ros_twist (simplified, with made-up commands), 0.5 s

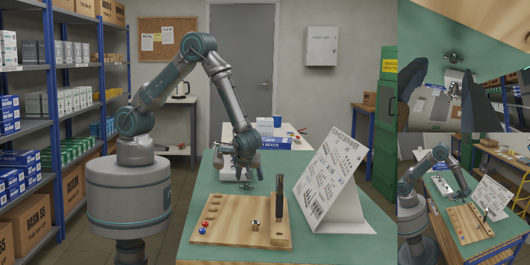R 456 -36 70, -7 72 -69, -100 -3 7, 70. Base. Camera 394 -1672 528, -6 98 -17, 100 6 0

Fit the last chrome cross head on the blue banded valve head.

twist: {linear: {x: -0.003, y: 0.004, z: -0.015}, angular: {x: 0.05, y: -0.02, z: 0.09}}
gripper: {position: 0.070}
cmd_vel: {linear: {x: 0.000, y: 0.000}, angular: {z: 0.000}}
